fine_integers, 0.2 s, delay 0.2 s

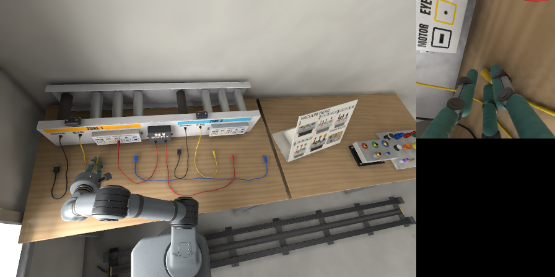R 523 363 22, 81 2 -59, -28 -87 -41, 24. Base. Camera 132 43 1004, 42 -22 -88, -17 -97 16
52311,36311,2218,-25109,6606,-12734,2420,0,0,0

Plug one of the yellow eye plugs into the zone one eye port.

52362,36387,2011,-25101,6586,-12747,1422,0,-2,0
